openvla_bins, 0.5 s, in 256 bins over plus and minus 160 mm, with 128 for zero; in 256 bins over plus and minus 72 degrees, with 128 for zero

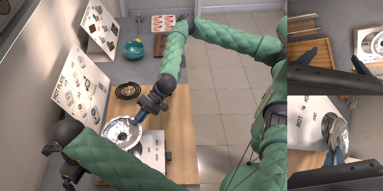R -33 116 1221, -60 79 10, -55 -32 -77, 9. L -173 254 876, 7 73 68, 40 -64 65, 110. Camera 1053, -7 -73 -68

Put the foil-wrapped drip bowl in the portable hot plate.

130 160 110 129 129 127 21 128 128 128 128 128 128 255
